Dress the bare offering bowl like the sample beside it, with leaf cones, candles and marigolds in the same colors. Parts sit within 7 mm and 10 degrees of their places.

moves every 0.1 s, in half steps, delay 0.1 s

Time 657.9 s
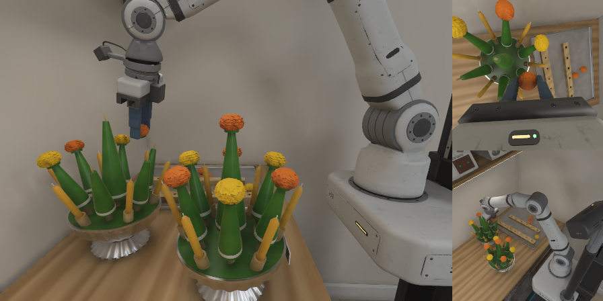C515 R453525377479594526513477596037e550434377

R490480398508498502500
R483482399508498502500
R479482399506498500500
R473492406506498500500
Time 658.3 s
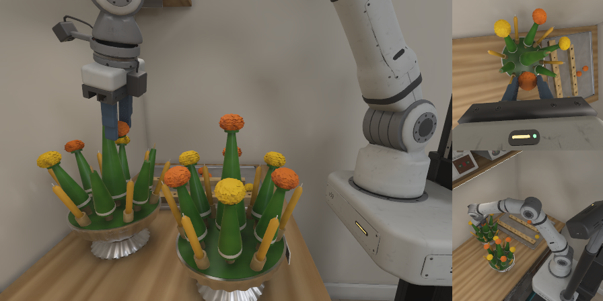C515 R450520355477592531512471595037e548437367

R467512417508498500500
R473528444506498502500
R484536483
R496528507
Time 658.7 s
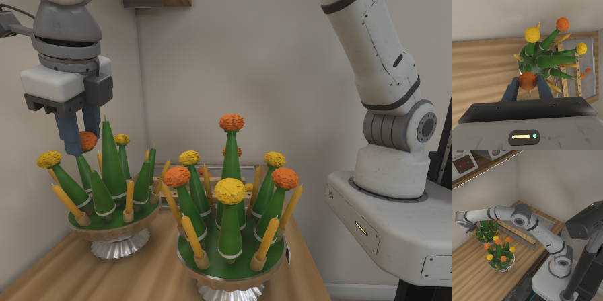C515 R445524339477591535511466594037e541445357

R500514508
hold
hold
hold
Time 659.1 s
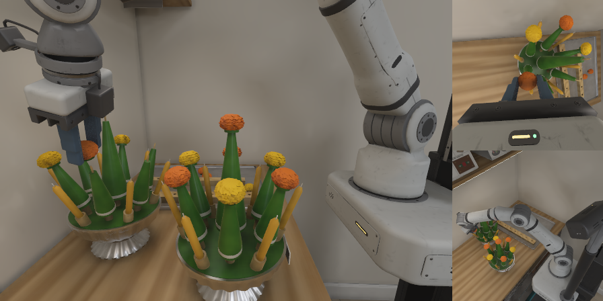C515 R444527341476591535511467594037e540446357

hold
hold
R501506503
R500514506
R500516506
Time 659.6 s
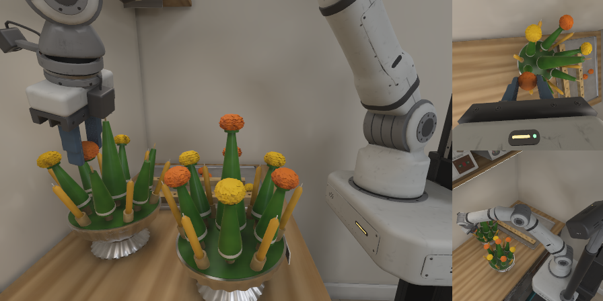C515 R445527341476591535511467594037e540446357

R500514506
R500514506
R498516506
R498516506
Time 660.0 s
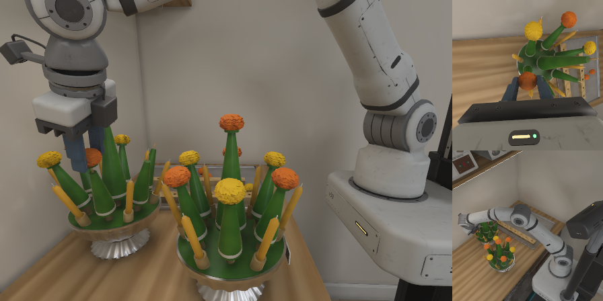C515 R444531342476591535511467594037e539447357

R499514504
R499510504
R499506502
hold
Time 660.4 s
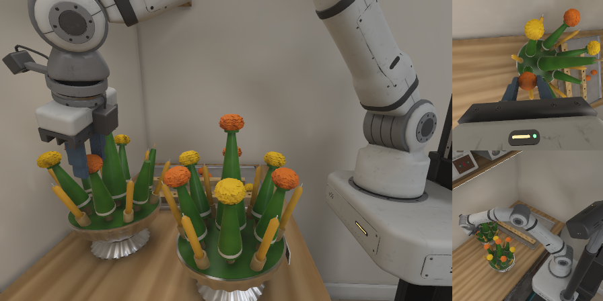C515 R444534343476591535511467594037e538447357

R502500501
hold
R500500500
R500500500499500502517
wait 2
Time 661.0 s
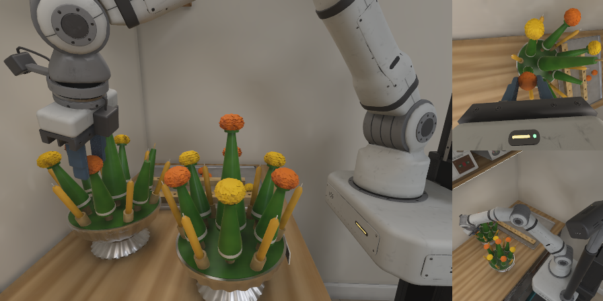C515 R444534343476591535511467594040e538447357

hold
hold
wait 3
R504478495
R508454496500502500500
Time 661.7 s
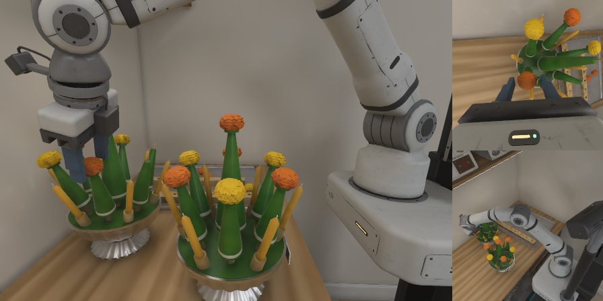C515 R444534343476591535511467594054e538447357

R517438520497512501500
R524438551494522500500
R530452580491528501500
R532472594491530503500
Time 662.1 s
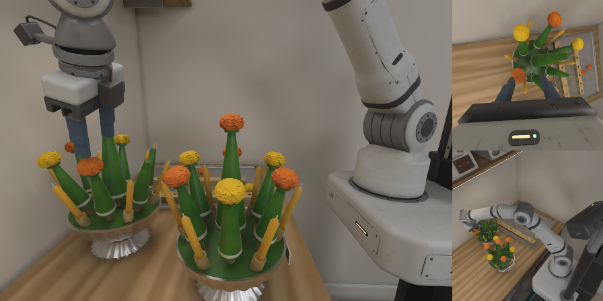C515 R447522348478591535519469593054e543442361

R533488598491530503500
R532498600491530501500
R532506600491532501500
R531514597491532501500
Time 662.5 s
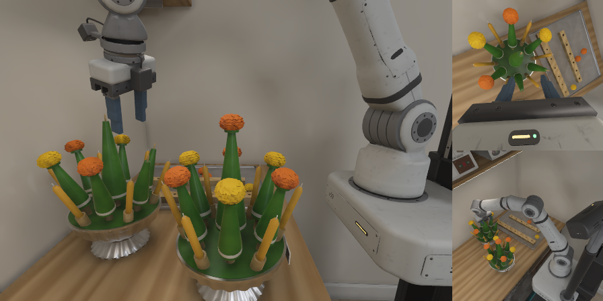C515 R454519369484593532540477588054e549435371

R531520597491530501500
R529526597491530501500
R529532595491530501500
R530536593491530501500
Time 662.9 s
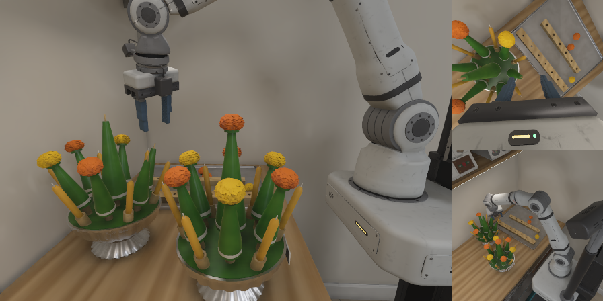C515 R460523390489595529560483578054e553432380

R531540591493530502500
R529544590493528502500
R527548588492528504500
R527550588492528504500
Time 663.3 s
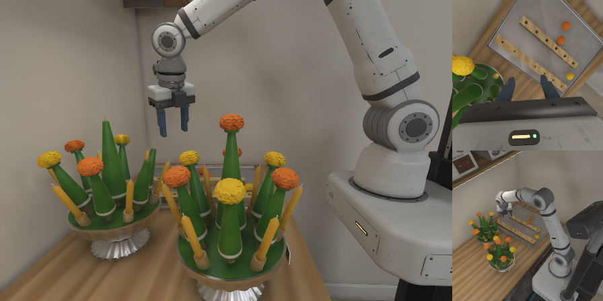C515 R466532410494597524576489564054e553432389

R528552586493526502500
R527554584493526502500
R525556583491526501500
R525556583491526501500
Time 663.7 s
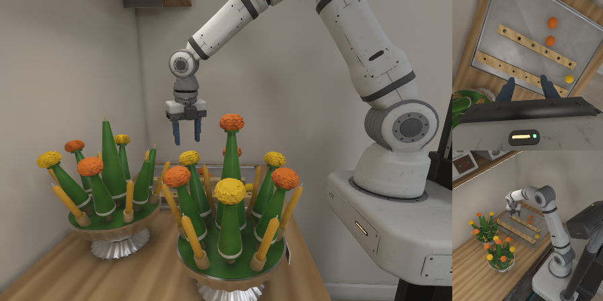C515 R472543428496598519588494548054e550435398

R525556583493526502500
R525558583493526502500
R525558581493526502500
R524562579493524502500
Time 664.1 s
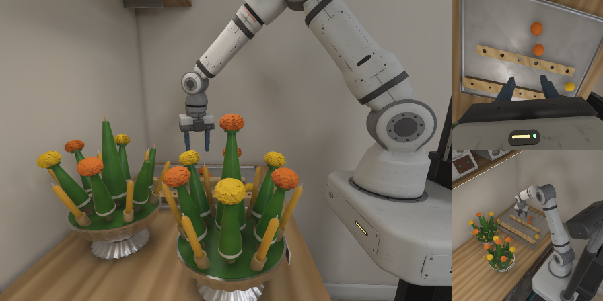C515 R477556446498599513595498530054e546441409

R521566569495522503500
R516570555496518501500
R510560530497510501500
R505544512
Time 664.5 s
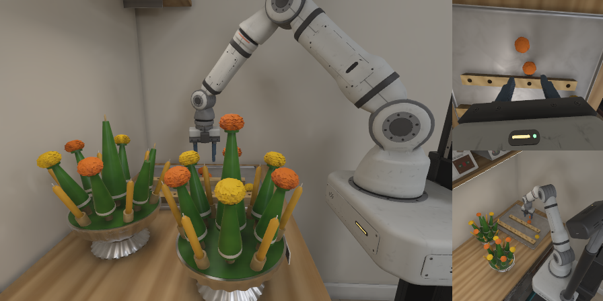C515 R482570461499600509599500514054e541449421

R502524501
hold
R500500500
hold
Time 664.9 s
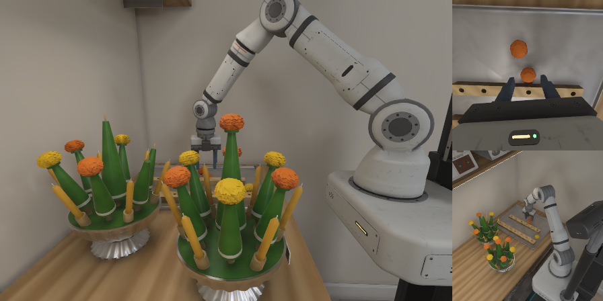C515 R482577463499600509599500512054e539452423

hold
hold
R500524500500502500492
R503546499
R503548499
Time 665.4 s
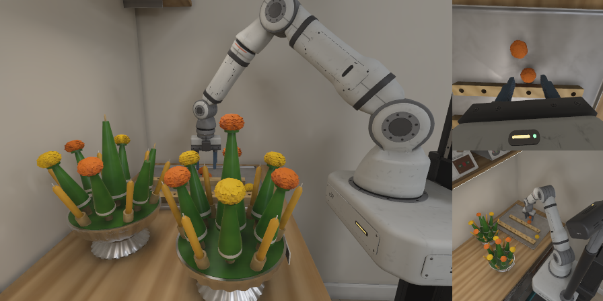C515 R482578463499600509599500512054e539453424

R500536500
R500518500
R500506500
hold
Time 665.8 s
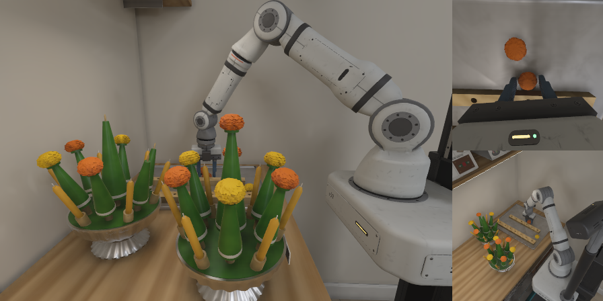C515 R482586463499600509599500512046e535457426

hold
R500500500500500500488
hold
hold
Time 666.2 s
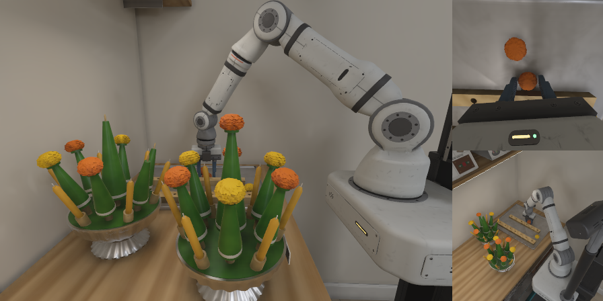C515 R482586463499600509599500512040e535457426

hold
R500494500
R501474498500498500500
R499448491499496502500
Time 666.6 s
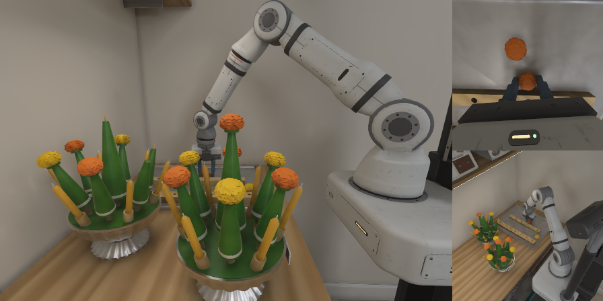C515 R482585463499600509599500512038e536457426

R492426470499490504500
R486416450498482506500
R481416431497476510500
R480422423496472511500
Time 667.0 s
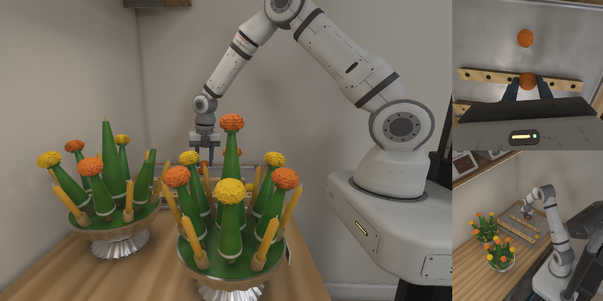C515 R480569455494600508598504521038e541448419

R477426418496470511500
R476428415495468511500
R477430413495468511500
R477430413496468511500
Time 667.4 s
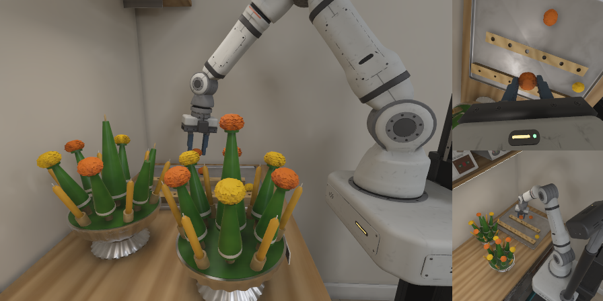C515 R475553437485599503589513543038e550437408

R477430411496468511500
R477430413495468511500
R477430413495468511500
R477430413496468513500
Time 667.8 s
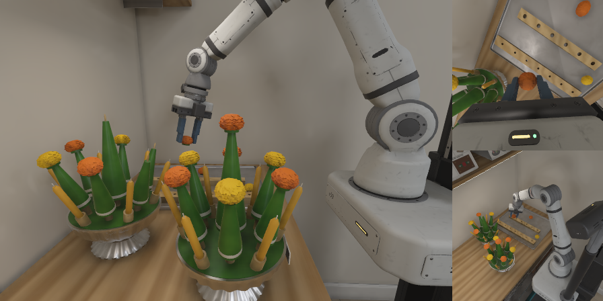C515 R471538418476597496575521562038e558431399

R477428411496468513500
R477432413496470513500
R473446410495470511500
R472464414495470509500
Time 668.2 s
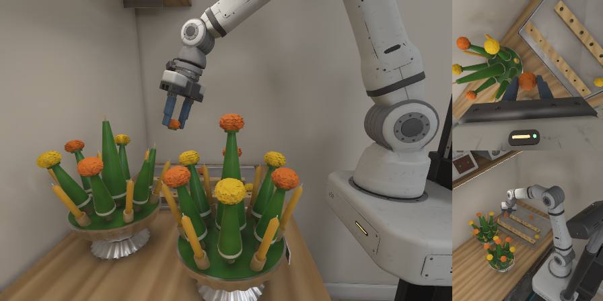C515 R466524399469594487557529577038e565427392

R477496440498480508500
R484524470
R492524491
R496510499
